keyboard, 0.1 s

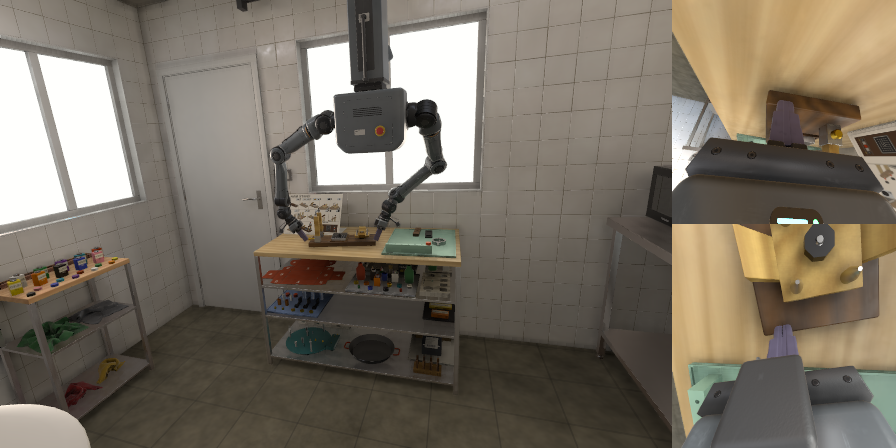R 204 613 1970, -38 92 5, 12 0 99, 0. L -229 603 2020, 57 82 -8, 12 0 99, 0. Base. Camera 655, -2 25 97, 100 7 0

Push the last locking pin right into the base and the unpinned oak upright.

R> z5 L> d3
